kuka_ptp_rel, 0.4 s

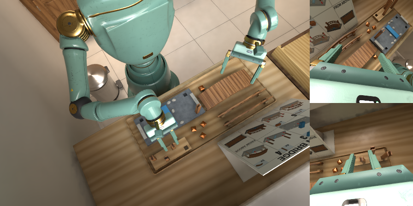R joints 73 27 -61 102 67 -105 -90, 624 -115 166, 67 4 -74, 6 -100 0, 40. L joints 82 70 -66 115 -107 72 -29, 512 251 203, 39 -48 -79, -78 -62 -1, 110. Torso joints 291. Base. Camera 715 -136 923, -34 6 -94, 45 89 -11

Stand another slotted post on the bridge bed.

R: PTP_REL {A1 -1.49, A2 4.06, A3 1.23, A4 -2.68, A5 -1.92, A6 7.39, A7 -7.49}
L: PTP_REL {A1 -0.03, A2 0.05, A3 0.01, A4 -0.02, A5 0.06, A6 -0.04, A7 -0.07}
